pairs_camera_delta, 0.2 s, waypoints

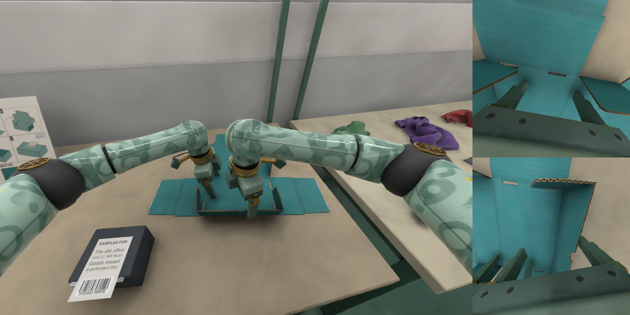R 20 114 493, -1 73 68, 37 64 -68, 101. L -75 92 605, 21 74 64, 3 -66 75, 89. Base. Head 0 41. Camera 1282, 0 -76 -65

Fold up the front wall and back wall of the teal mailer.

R: position x=-7 y=+9 z=+26 rotation rx=-2.0 ry=-5.8 rz=-6.3 grip=-1 | L: position x=+0 y=+9 z=+5 rotation rx=+0.8 ry=-0.6 rz=-0.4 grip=+1 | base forward=+0 left=+0 turn_left=+0.0 | head pan=-0.2 tilt=+0.1
